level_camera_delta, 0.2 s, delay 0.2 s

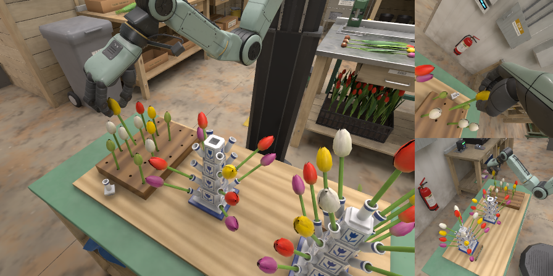R -240 309 489, -26 95 15, -66 -6 -75, 23, tips 20 36 148, 30 78 150, 8 78 149, -14 50 71. Camera 1431, -1 66 76, 100 2 0

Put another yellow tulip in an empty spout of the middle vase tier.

R541456437505486475496t500503499i500500500m500498499r500500500
